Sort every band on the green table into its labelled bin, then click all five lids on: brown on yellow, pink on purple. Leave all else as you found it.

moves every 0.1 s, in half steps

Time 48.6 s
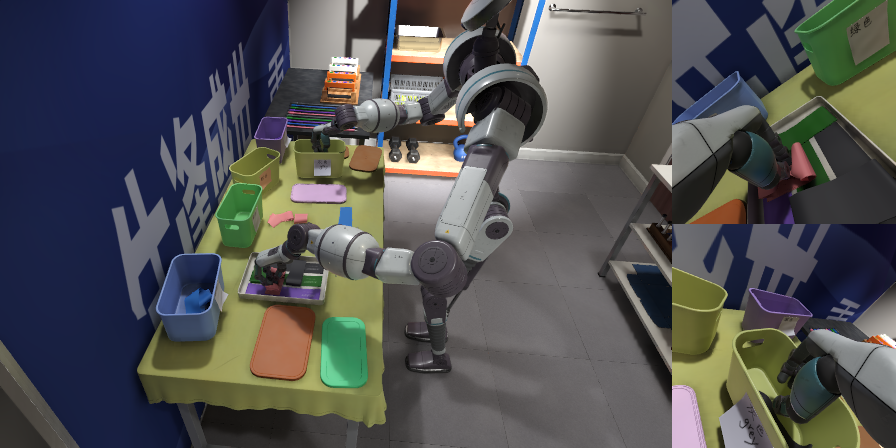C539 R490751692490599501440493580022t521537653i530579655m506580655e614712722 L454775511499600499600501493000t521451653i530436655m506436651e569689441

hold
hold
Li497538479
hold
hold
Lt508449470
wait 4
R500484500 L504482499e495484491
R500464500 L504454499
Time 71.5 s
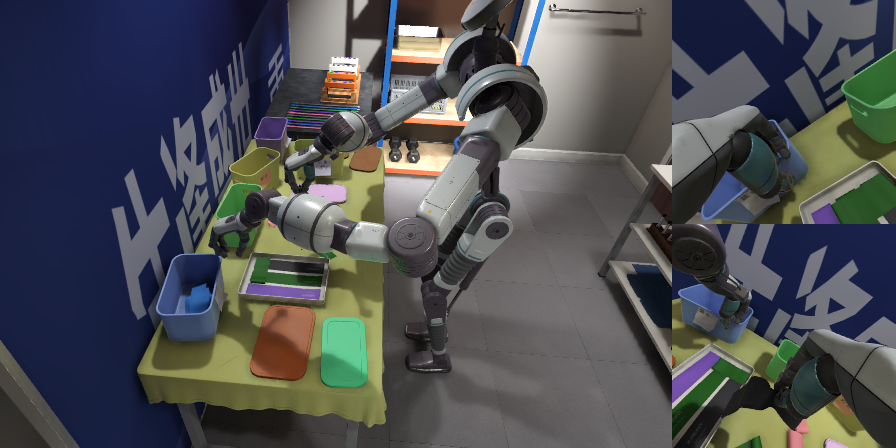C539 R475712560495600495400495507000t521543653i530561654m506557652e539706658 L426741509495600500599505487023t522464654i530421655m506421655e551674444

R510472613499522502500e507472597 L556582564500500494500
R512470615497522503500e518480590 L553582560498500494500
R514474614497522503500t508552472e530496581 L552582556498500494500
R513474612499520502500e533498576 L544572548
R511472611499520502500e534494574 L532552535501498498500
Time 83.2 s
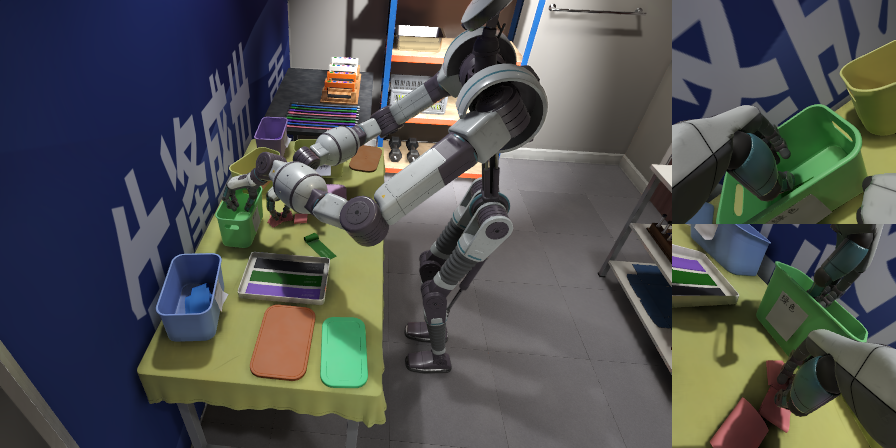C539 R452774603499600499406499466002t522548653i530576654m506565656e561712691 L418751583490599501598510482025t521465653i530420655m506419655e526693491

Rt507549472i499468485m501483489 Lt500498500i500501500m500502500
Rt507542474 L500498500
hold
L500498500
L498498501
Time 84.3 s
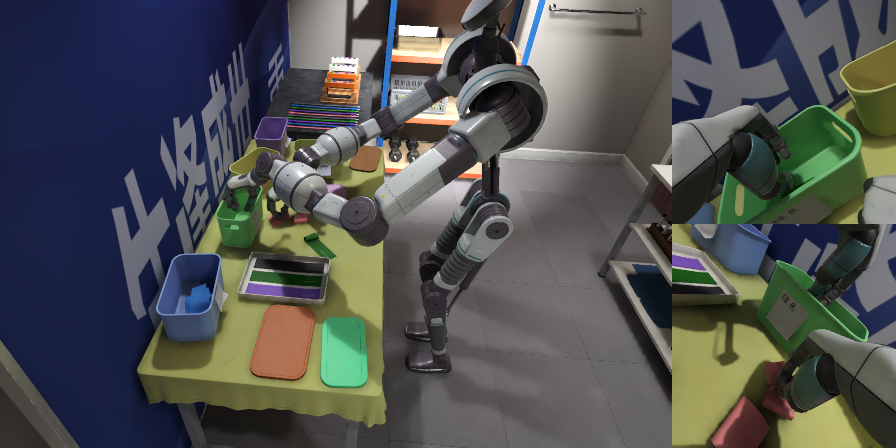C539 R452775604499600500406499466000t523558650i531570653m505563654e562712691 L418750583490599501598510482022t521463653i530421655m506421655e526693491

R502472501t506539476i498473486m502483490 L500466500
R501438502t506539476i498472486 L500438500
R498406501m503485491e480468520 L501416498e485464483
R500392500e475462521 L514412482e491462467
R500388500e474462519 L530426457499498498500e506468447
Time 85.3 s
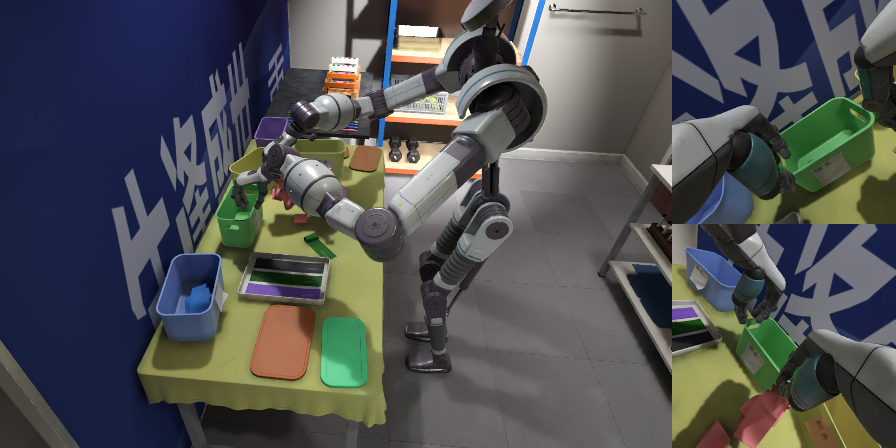C539 R451726606499600500406499467000t522559650i530571653m505562654e552696699 L434734561492600501598508484022t521463653i530421655m506421655e534685467

R476396542500504506500 L553550420500496494500
R473404553501508510500 L553554420500496494500
R468410560499508511500 L555556419501496496500
R463414564499508511500 L553554420499496496500
R460416567501508512500 L553554420499498496500e557486441
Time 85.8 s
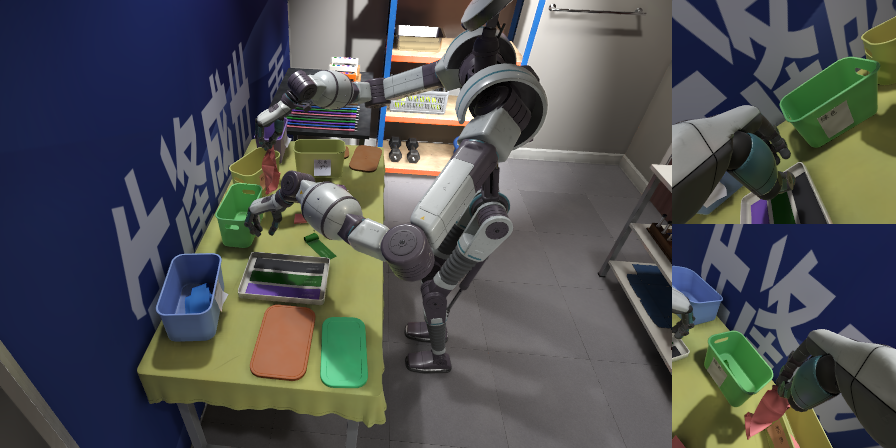C539 R443702621489599499404490473000t522559650i530571653m505562654e550687706 L447747540495600500599505488022t521463653i530421655m506421655e550685451

R460422569501508512500e498460530 L551554420499498496500e555482444
R458428575501508512500 L551556420501496496500e558482447
R453434581501508512500 L550552423501496496500
R450448586501508512500 L551552426501498496500
R449460588501508512500 L542544439499498496500
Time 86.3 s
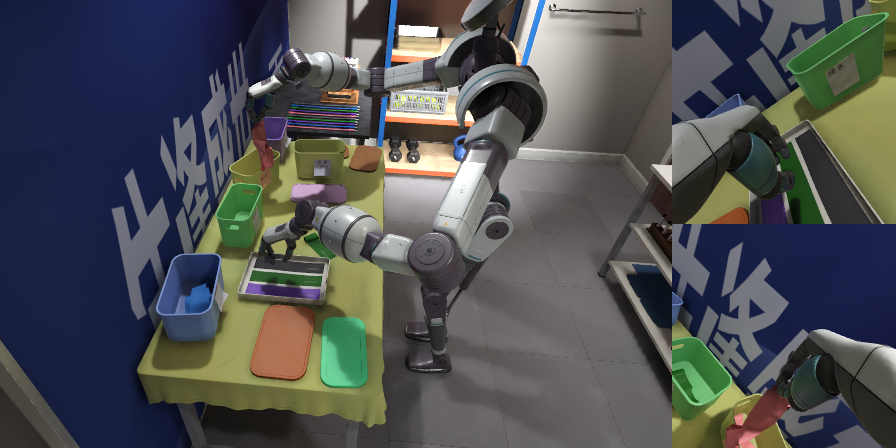C539 R430685641479598501404480479000t522559650i530571653m505562654e550678713 L461760520499600501599502490022t521463653i530421655m506421655e565680437

R449472588501508512500 L529532455499498496500
R455482578501506510500 L518520473
R466492559500506508500
R478496535
R492498515
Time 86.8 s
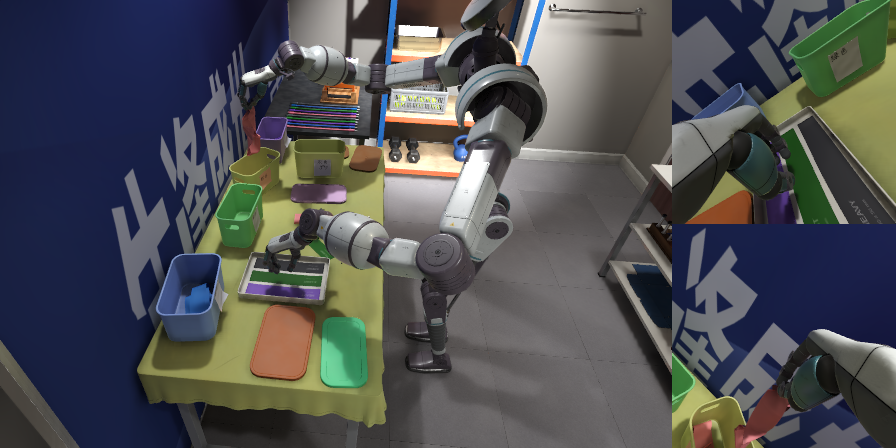C539 R421681656473596502405474484000t522559650i530571653m505562654e552675717 L464764516500600500600500491022t521463653i530421655m506421655e570678434

R499498502501500502500
hold
R500502500
hold
hold
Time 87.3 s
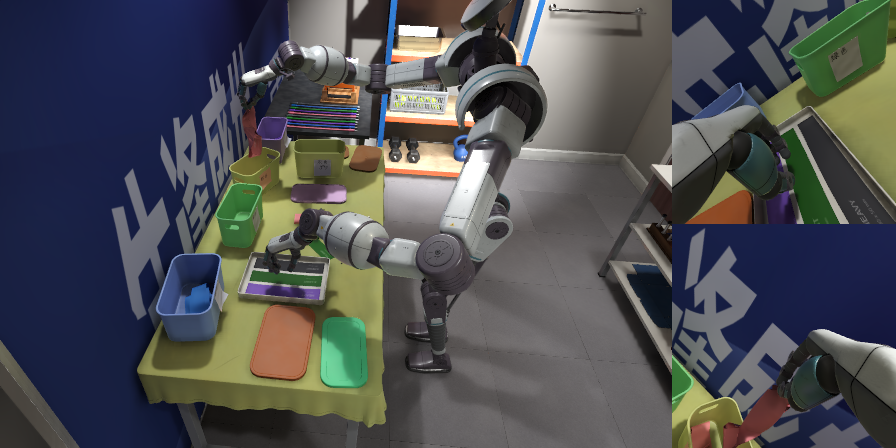C539 R421681656472596503405473483000t522559650i530571653m505562654e552675717 L464764515500600500600500491022t521463653i530421655m506421655e570678434

R500502500 L501502502
R500502500
hold
hold
hold
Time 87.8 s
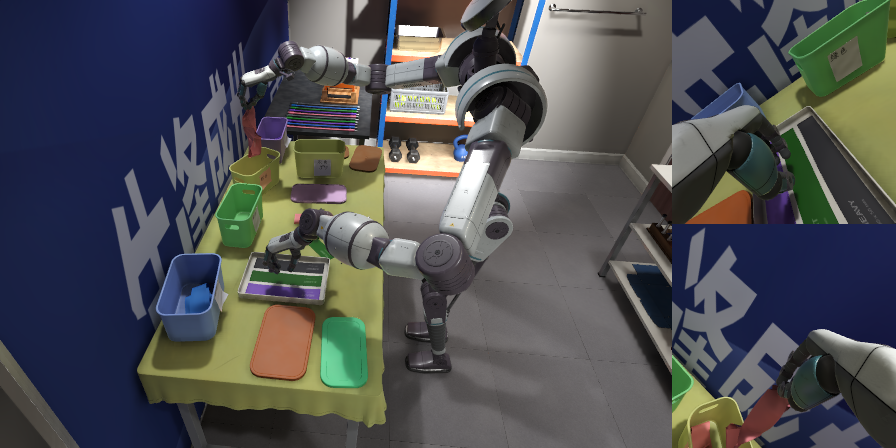C539 R421681656472596503405473483000t522559650i530571653m505562654e552675717 L464764516500600500600500491022t521463653i530421655m506421655e569679434

hold
hold
hold
R500524500499500498500 L500520500
R500552500501500496500e508512500 L500540500
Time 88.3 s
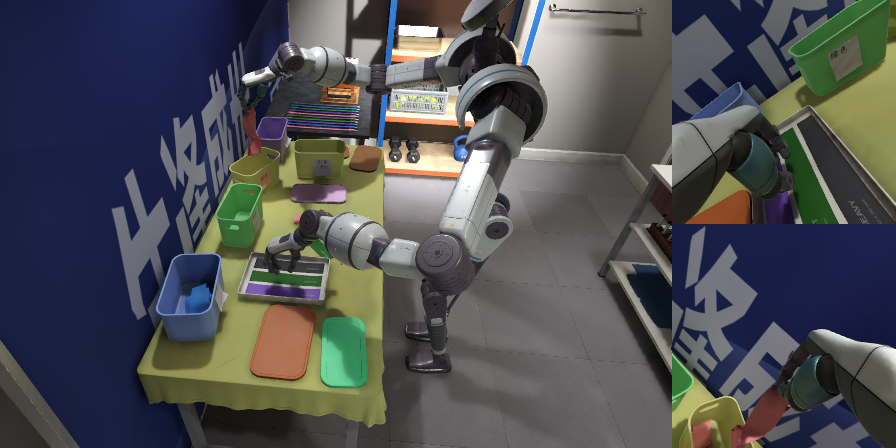C539 R421684656473596502405474484000t522559650i530571653m505562654e553676717 L464766516500600500600500491022t521463653i530421655m506421655e569679435

R500586500500500494500e512524499 L502554501
R498600501498500494500e515532494 L498548501
R500614500498500492500e516538490 L500536500
R502614499500500492500 L500522500t500499500i500502500m500502500
R502614499500500492500 L500510500t500496500i500505500m500505500
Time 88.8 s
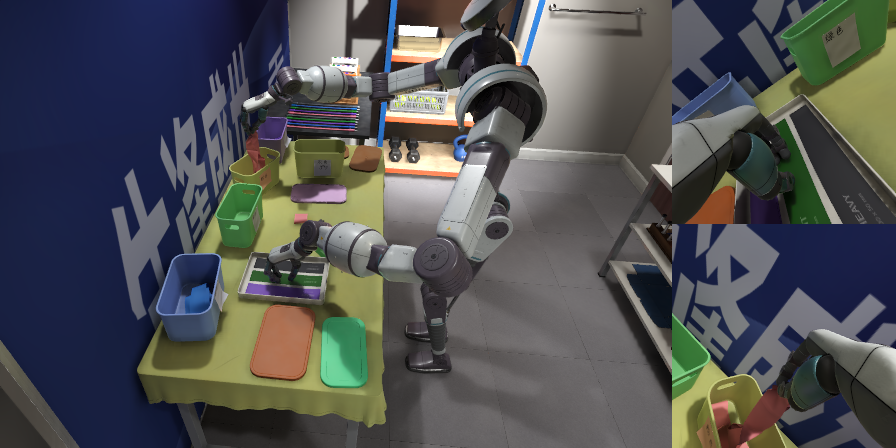C539 R422711656480598502403480484000t522559650i530571653m505562654e556683715 L464775516500600500600500491022t521463653i530421655m506422655e570684437

R502618499500500492500 Lm500505500
R500618500500500492500 Lt500495500i500506500m500505500
R500616500500500492500 L502508499499500498500t500495500i500502499m500505500
R499612498498502492500e505528480 Lt500494500m500505500
R500602500498502492500t506538477 Lt500496500m500506500
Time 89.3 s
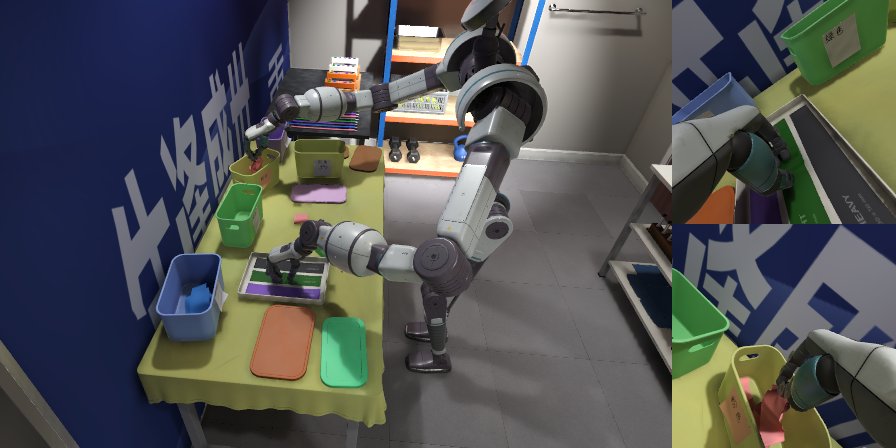C539 R422741656487599501402488484000t522559650i530571653m505562654e558693709 L464775516500600500600500491014t521460654i530424655m506428655e569684437

R500580500500500494500t504525486i499480491m502492494 Lt501499499m500507499
R499556498t501499499i500495498m501506499 Lt501488497i500506499m500505498
R498526499t499480503i500507501m501516501 Lt504468488i499518494m501511494
Rt499476504i500508501m500517501 Lt506453477i499529487m501517491
Rt498473504i500508501m500517501 Lt507453474i499529486m501517491
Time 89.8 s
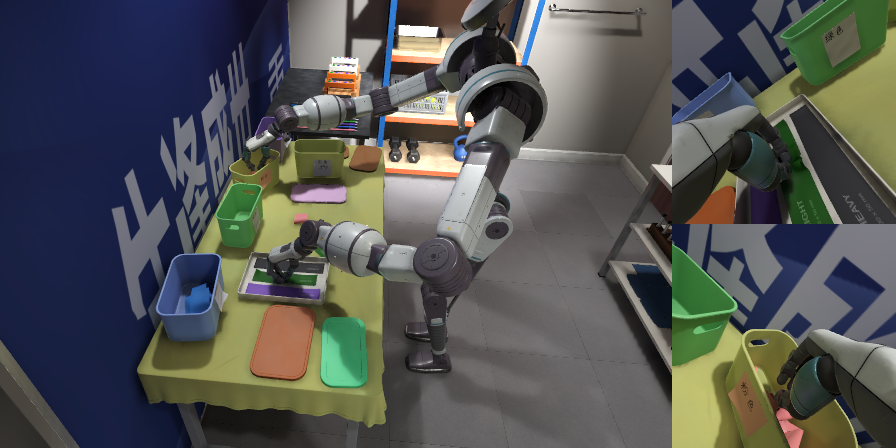C539 R422750656489599501402490484015t522541652i530577654m506577654e558696706 L464775516500600500600500491000t523447650i531431653m505436652e569684437

R500500500t499489502i500504501m500506501
Rt500498500m500501500 L500508500m502512494
Rt500503500i500499500m500498500 Lt505460476i498528486
Rm500498500 Lm502512494
Lt505460476
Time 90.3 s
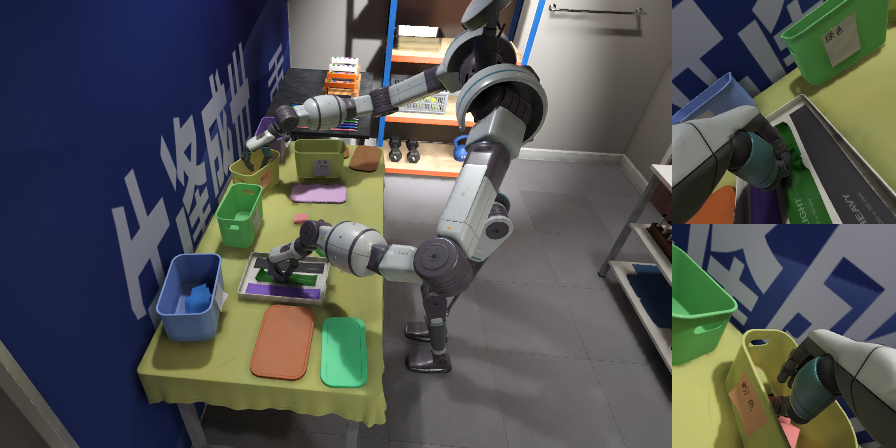C539 R422750656489599501402490484023t521536653i530579655m506580654e558696706 L464775516500600500600500491000t523446650i530431653m507438652e569684437

R498498499 Lt506459476i499528486m500513493
hold
Li499529485
Lt507458475i500530485m504512494
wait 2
Li500531484
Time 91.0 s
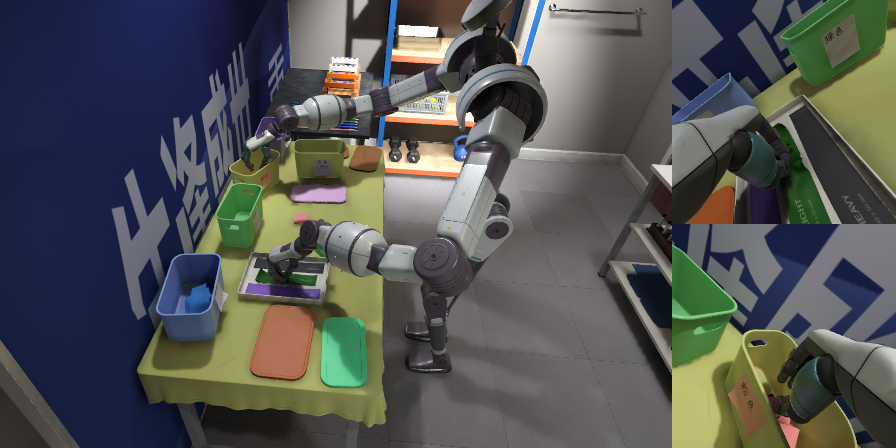C539 R422750656489599501402490484022t521537653i530579655m506579655e558696706 L464775516500600500600500491000t522446651i529431653m504440652e569684437

R498498501 L501508498t507457474m503512493
R498480501 L501490498
R498456499 L501464498m502513493
R499424498 L500430500i498530484e495464483
R505408495 L500406500e496452476
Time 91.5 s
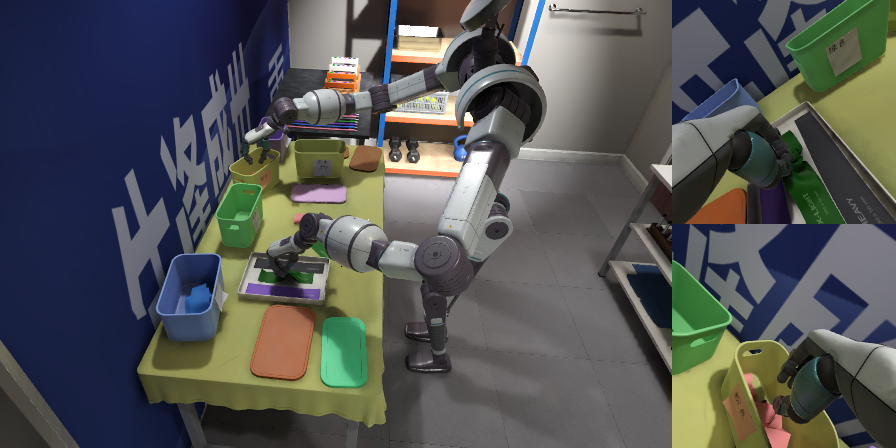C539 R422739656489599501402489484022t521537653i530579655m506579655e557694708 L464765516500600500600500491000t524446651i531432654m508439653e569681435

R526428472499500498500 L500392500t505457474e496448476
R549468443499500496500 L502390501
R563512427498502494500 L500388500
R565536425498502494500 L499388502
R565552425500500494500e519532487 L492390510
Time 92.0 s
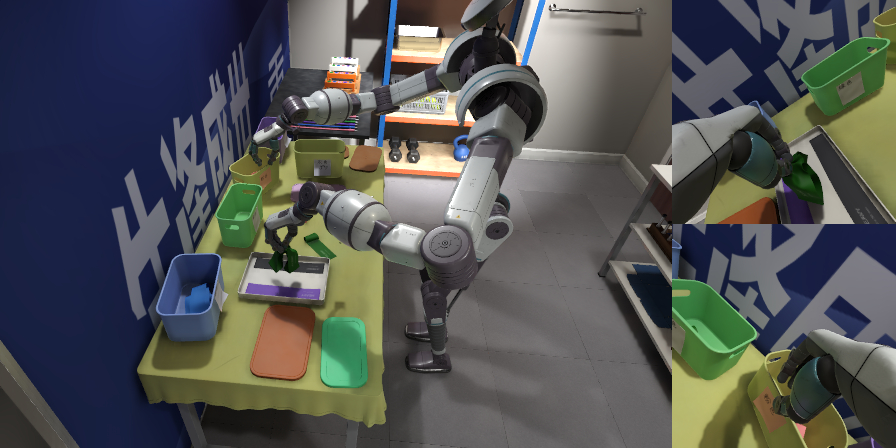C539 R436737641492600501401492485022t521537653i530579655m506579655e560695709 L464737516500600500600500491000t524446651i531432654m508438653e569669430

R565552425501500496500e519532485 L487392520
R565550425499500496500 L480396532499506502500
R567554424498500494500 L473402540498510507500
R565550425 L466408551498512509500e454492523
R565550425501500496500 L462414558498514509500e446494529
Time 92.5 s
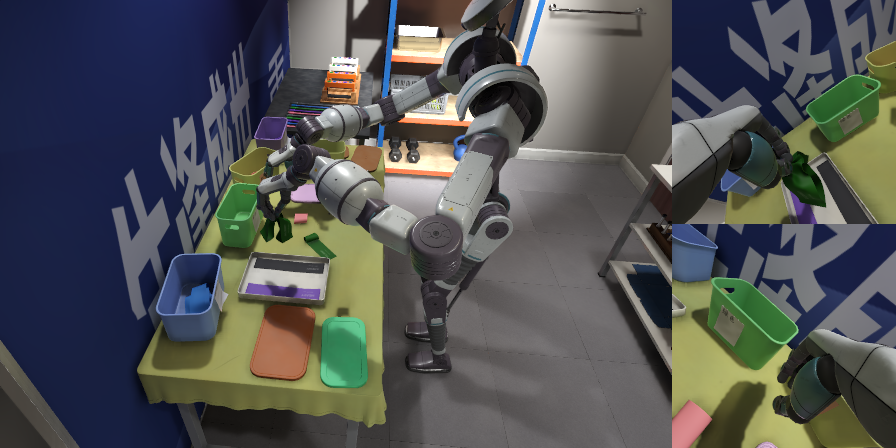C539 R452749622495600501401495485022t521537653i530579655m506579655e565705704 L457711526495600499599505484000t524446651i531432654m508438653e561664432

R564552423500500494500 L457422565498514509500e439500537
R563552425 L456428570498514509500
R561548428499500496500 L451430571499514511500
R559544433499502496500 L449436574499512511500
R548536446e512524474 L447446580501512510500
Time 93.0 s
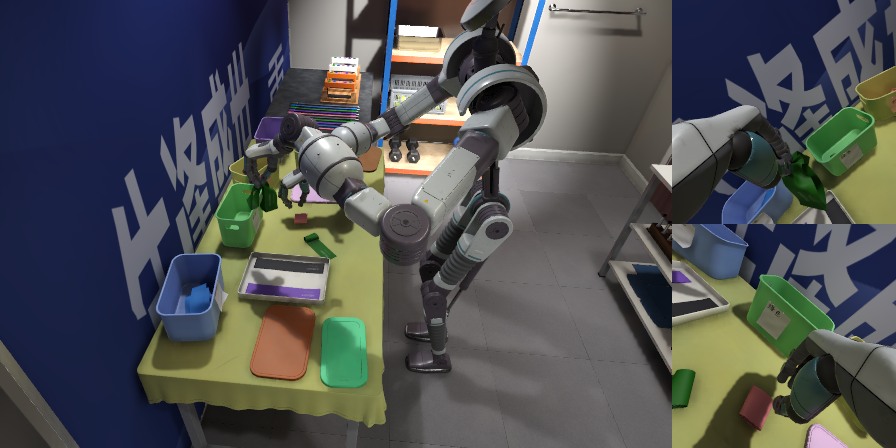C539 R468762603499600500401499486022t521537653i530579655m506579655e570715695 L445693544487599498595512473000t524446651i531432654m508438653e545665444

R535528462499500498500 L444454583501512510500
R516514481 L442464586501512510500
L441470588499512511500e438500568
R500500500 L441474590501512510500
L441476588501514510500
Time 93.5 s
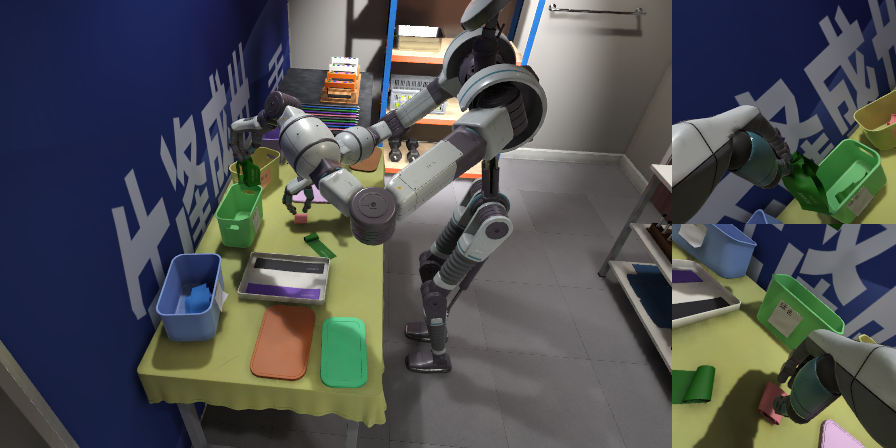C539 R471764600500600500401500486022t521537653i530579655m506579655e571717693 L429684566479598500591519463000t524445651i531432654m508439653e528665462

L442482586501514510500
L445486579501512510500
L457490563503508510500
L471496545502506508500
L485498521
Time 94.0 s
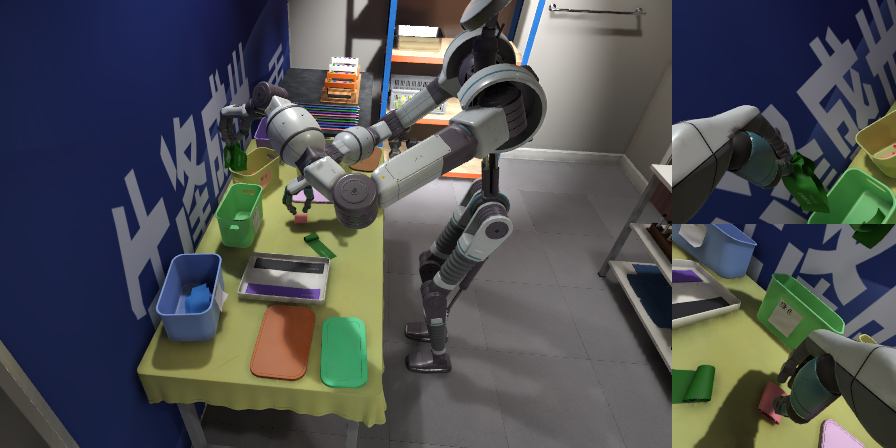C539 R471764600500600500401500486022t521537653i530579655m506579655e571717693 L418681583473596503586525455000t524445651i531432654m508439653e518666478

L495500505
L499500498
hold
hold
hold
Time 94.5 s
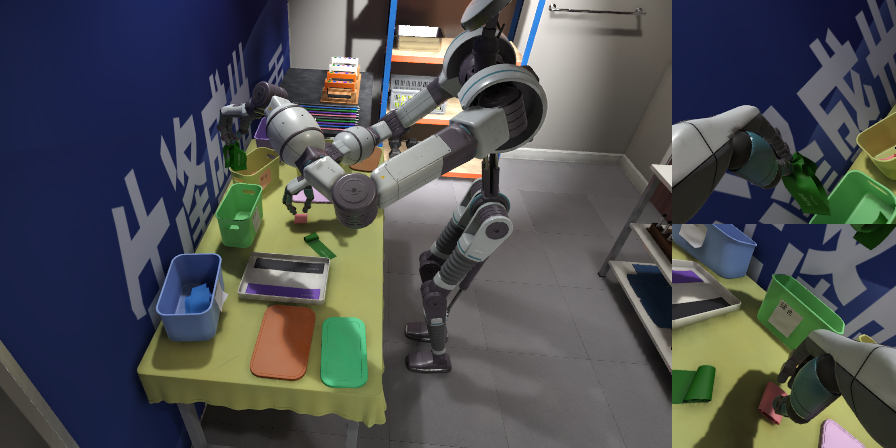C539 R471764600500600500401500486022t521537653i530579655m506579655e571717693 L417681583472596503586526456000t524445651i531432654m508439653e517666479

hold
R502502501
hold
hold
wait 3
R501518502 L500524500499502498500e501502498
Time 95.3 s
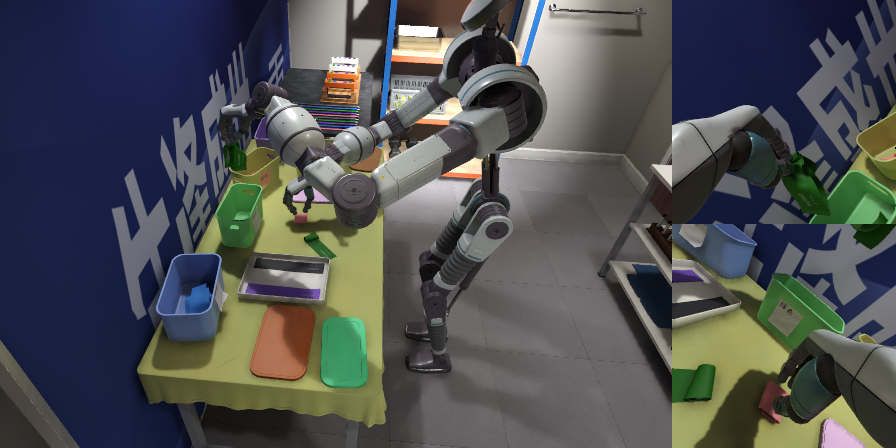C539 R472764600500600500401500486022t521537653i530579655m506579655e571717693 L417681583472596503586526456000t524445651i531432654m508439653e518666479

R499534504 L500552500499502496500e506514498
R500548506 L500586500498500494500e511530501
R497542505 L498600501500500494500e514538505
R499532502 L498614501500500492500e516542506
R501520502t500501500i500498500m500498500 L498616501500500492500e515542510
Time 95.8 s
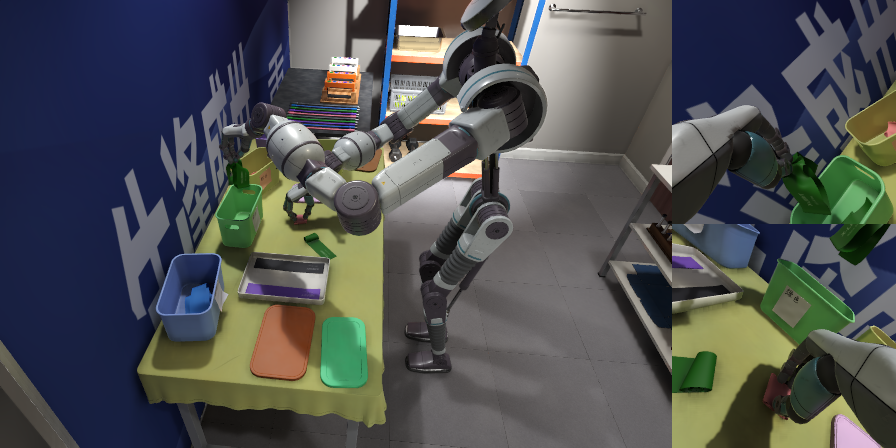C539 R471774601500600500401500486021t521537653i530579654m506579654e573719692 L417702583478597502587521455000t524445651i531432654m508439653e520673479

R501512502t500504500i500495500m500495500 L501616502500500492500
L500618500500500492500
R501514502t500505500i500495500m500495500 L498618499500500492500
R502514501t500500499i500493500m500499500 L498616499498500492500e510538516
R502514501t501511497i500492498m500496498 L498610501498500492500e509532518
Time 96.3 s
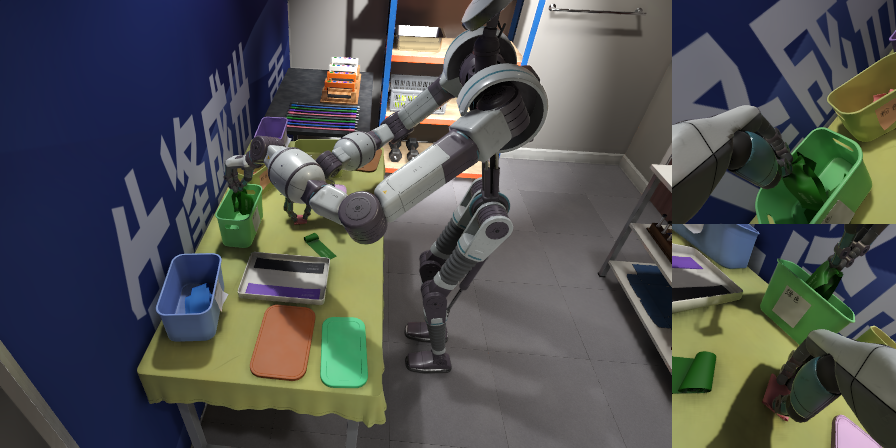C539 R471774601499600500401499486019t521536654i530576656m506576655e573719692 L418732583485599501588514455000t524445651i531432654m508439653e524684483

Rt503531489i499480492m500489495 L498602501500500494500t505458475e508532521
Rt506548478i499469484m501483492 L496580501501500496500t502471485i498521490m499507495e509526516
Rt507549475i499467483m501482492 L498556501t499497497i499504497m498493499
Rt507540478m501486493 L501526502499502498500t497515502i498491501m498483501
L500508500t497519502i498489501m498481502
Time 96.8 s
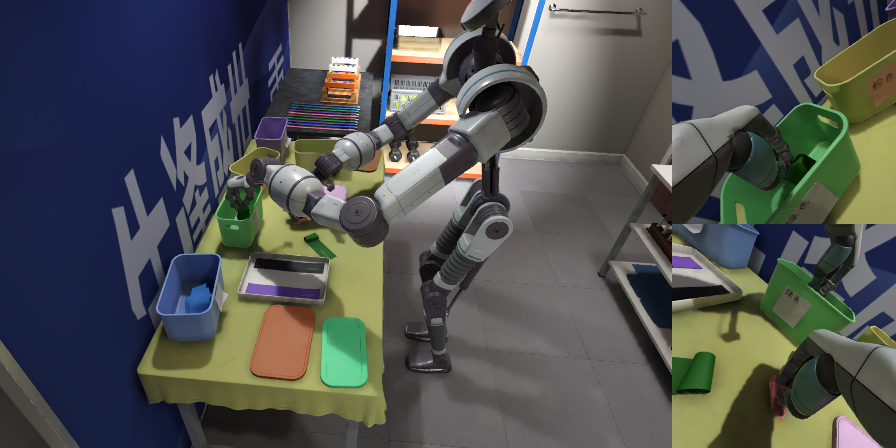C539 R471774601499600500401499486000t520551650i530572654m506570652e574719692 L418751583490599501589510455000t523447650i531431653m506432652e525690487

Rt508539478i499468484m500486494 Lt498520503i498488502m499486502
Rt508539478i499467484m500485494 Lt499509501i499495501m500495501
Rt508540478 Lt500502500m501500500
Ri499466483m501484493 Li500501500m500501500
Rt508541477i499466483 Lt500499500m500501500
Ri499465483m502484493 Lt500499500
Rt508542476m502484492 L498498501
